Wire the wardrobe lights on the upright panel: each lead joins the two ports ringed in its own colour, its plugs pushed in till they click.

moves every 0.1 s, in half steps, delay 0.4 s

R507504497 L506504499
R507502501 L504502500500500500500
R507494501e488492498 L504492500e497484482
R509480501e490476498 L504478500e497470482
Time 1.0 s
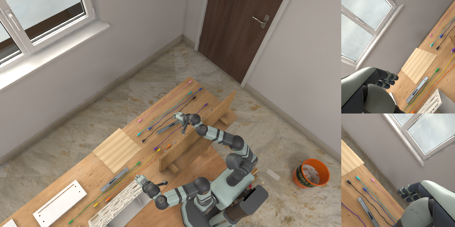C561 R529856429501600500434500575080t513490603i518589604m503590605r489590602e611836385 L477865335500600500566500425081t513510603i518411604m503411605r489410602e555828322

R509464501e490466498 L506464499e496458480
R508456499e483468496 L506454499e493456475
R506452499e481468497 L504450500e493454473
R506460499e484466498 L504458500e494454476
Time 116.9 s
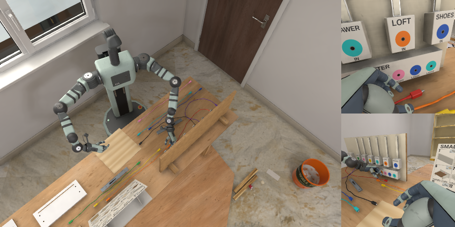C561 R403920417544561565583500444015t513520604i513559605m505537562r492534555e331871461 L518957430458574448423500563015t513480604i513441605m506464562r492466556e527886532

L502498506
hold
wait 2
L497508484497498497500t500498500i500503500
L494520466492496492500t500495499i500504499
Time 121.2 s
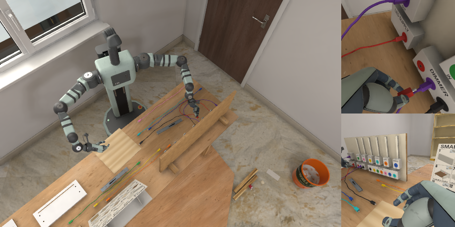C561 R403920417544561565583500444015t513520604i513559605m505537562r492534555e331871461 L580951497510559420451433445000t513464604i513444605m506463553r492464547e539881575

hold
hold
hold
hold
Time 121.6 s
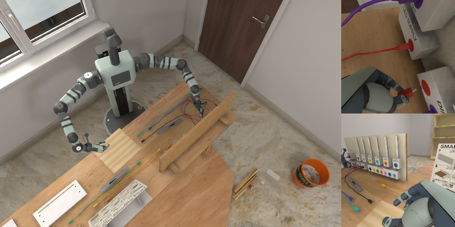C561 R403920417544561565583500444015t513520604i513559605m505537562r492534555e331871461 L589956496512559420459430442000t513464604i513444605m506463553r492464547e539883570

hold
L497500499
hold
L496498502
hold
L499498503
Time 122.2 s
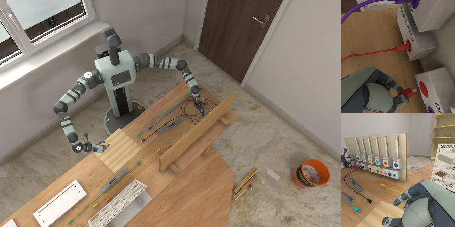C561 R403920417544561565583500444015t513520604i513559605m505537562r492534555e331871461 L589956495513559420459430442000t513464604i513444605m506463553r492464547e539883569

hold
L500498500504500505500
L502494499509502511500
L507490495512504512500
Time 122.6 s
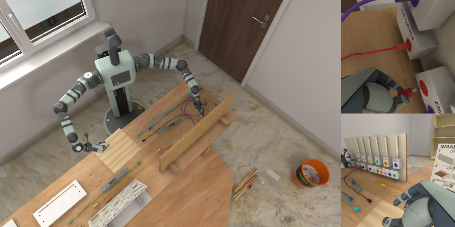C561 R403920417544561565583500444015t513520604i513559605m505537562r492534555e331871461 L588956495513559420459430442000t513464604i513444605m506463553r492464547e539883569

L507490495512504512500
L503494497508504509500
L500496500
hold
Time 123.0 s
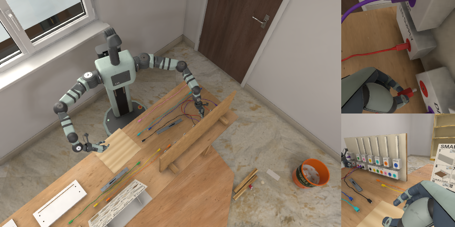C561 R403920417544561565583500444015t513520604i513559605m505537562r492534555e331871461 L589955495508564423462431439000t513464604i513444605m506463553r492464547e539882564

hold
hold
hold
L501500497503500503500
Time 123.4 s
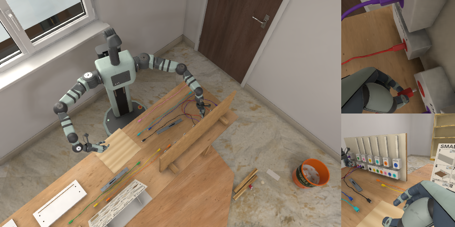C561 R403920417544561565583500444015t513520604i513559605m505537562r492534555e331871461 L589955494504567426464431437000t513464604i513444605m506463553r492464547e538881559

L503498497504502505500
L504496494
L503498497
L503498497
L504498498
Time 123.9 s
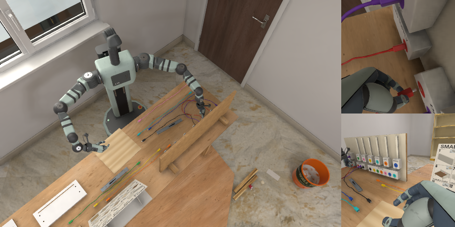C561 R403920417544561565583500444015t513520604i513559605m505537562r492534555e331871461 L590955494503568426465432436000t513464604i513444605m506463553r492464547e537881556

hold
hold
Lt502487495i502515495m500500499
hold
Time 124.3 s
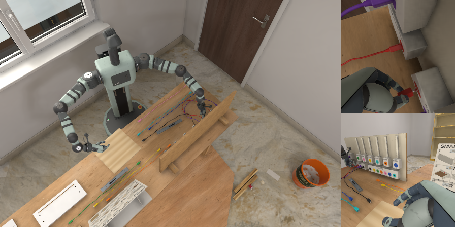C561 R403920417544561565583500444015t513520604i513559605m505537562r492534555e331871461 L591955493501568427465432436000t513464604i513444605m506463553r492464547e537881554

hold
L500500500t502484493i502517494
L501500497t503482492i503519493
L502500495t503481491i503520492
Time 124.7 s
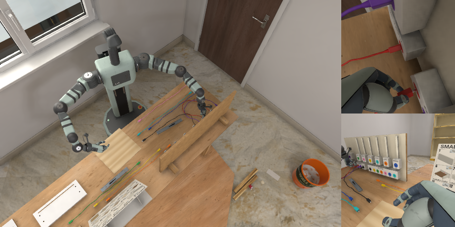C561 R403920417544561565583500444015t513520604i513559605m505537562r492534555e331871461 L591955493502568427465432436000t513464604i513444605m506463553r492464547e537881553

L504498494
L506498493500500500500
L508498492
hold
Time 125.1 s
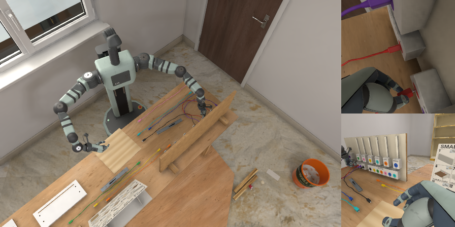C561 R403920417544561565583500444015t513520604i513559605m505537562r492534555e331871461 L591955492501568427465432436000t513464604i513445605m506463552r492464547e536881552

hold
L503500497
hold
L502500495t506478489i504524490
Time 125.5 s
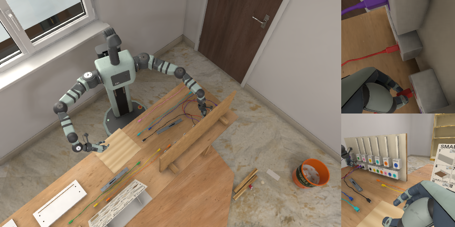C561 R403920418544561565583500444015t513520604i513559605m505537562r492534555e331871461 L592955491501569427466432435000t511464604i512445604m506463552r492464547e535881549

L503500492t507474486i505527488
L504500489i505528487
L506498482i502529485
L505498481t509475486i504529486
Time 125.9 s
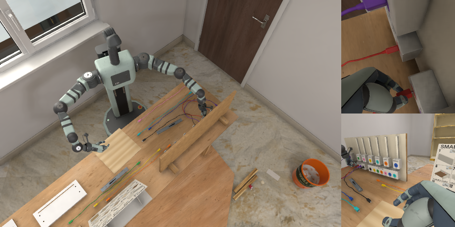C561 R403920418544561565583500444015t513520604i513559605m505537562r492534555e331871461 L592955491501569427466432435000t511464604i513445604m506463552r492464547e535881549

L503496481
L502496480
hold
Lt507474485i505529487
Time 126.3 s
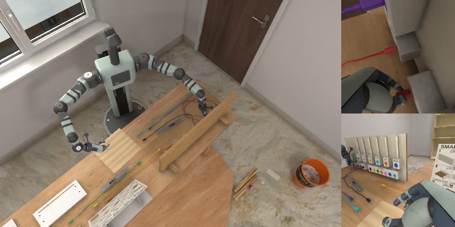C561 R403920418544561565583500444015t513520604i513559605m505537562r492534555e331871461 L593955490501569427466432435000t510463603i513445604m506463552r492464547e534882545

hold
hold
L499500492t507481490i503523491
L497500497t503494498i500509498
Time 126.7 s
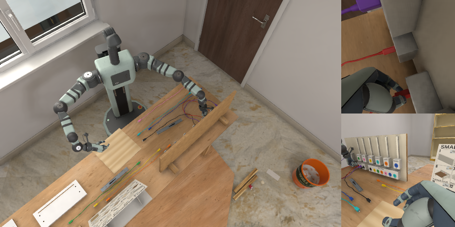C561 R403920418544561565583500444015t513520604i513559605m505537562r492534555e331871461 L593955490502569428466433434000t509462603i512444605m506463552r492464547e533882542

L497502499t500501500i499500500
L494500502t500501500
L492490506t501501500i501500500
L486480513500502500500t501501500i501500500
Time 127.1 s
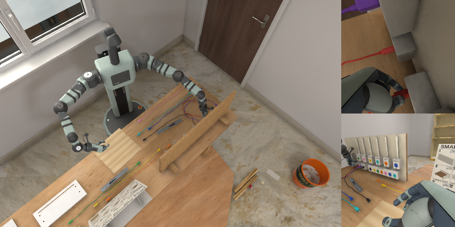C561 R403920418544561565583500444015t513520604i513559605m505537562r492534555e331871461 L593955490502569428466432435000t507461602i513443605m506463552r492464547e533882544

L470466515498508496500t500503500i500499499
L448460511496516491500t502509501i500497499m500501503r500501502
L424460500494528485500t503514502m500501505r500501504e516494582
L403466487491538480500t504514502i500501500m500500506r500500505e509500577
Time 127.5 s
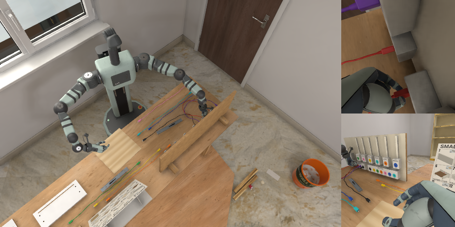C561 R403920417544561565583500444015t513520604i513559605m505537562r492534555e331871461 L593954490501568427465432435000t507462602i513440605m506463552r492464547e536880549

L392476481492544477500i499500500m500500505r500501505e504504559
L383482472490548476500i500501501m500500505r500501504
L382490468490548476500t501503500i500503500r500501503
L381494466490548476500m500500503
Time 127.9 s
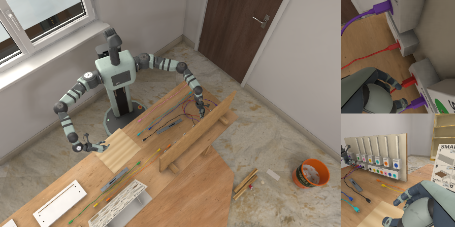C561 R403920418544561565583500444015t513520604i513559605m505537562r492534555e331871461 L581947491496567426451434443010t510472604i513436605m506464556r492465550e539879567

L380498464492548477500t501501500i500503500r500500501
L379500462492548477500i500503500r500500501
L381504460490548476500i500503500
L383506461490546476500i500503500e497522468
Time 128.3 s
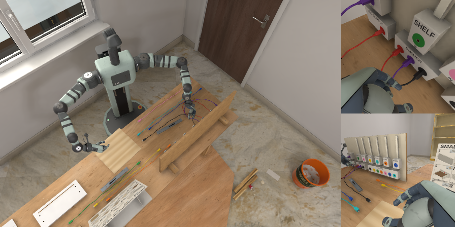C561 R403920417544561565583500444015t513520604i513559605m505537562r492534555e331871461 L557943484483564425425442468016t512479604i513437605m506464561r492466554e539879574

L384508458490546476500
L384510458491546478500
L386512457490548476500
L387514459490548476500
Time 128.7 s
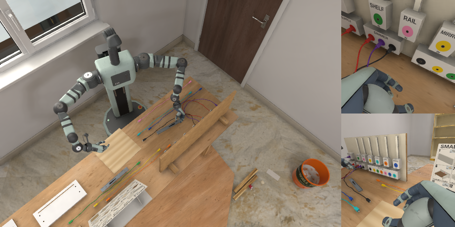C561 R403920417544561565583500444015t513520604i513559605m505537562r492534555e331871461 L532944475469564430410456500016t513480604i513440605m506464562r492466555e539881569

L389520460490548476500e482534442
L394524461492548475500e478536440
L406528464492546475500
L419528469491544478500
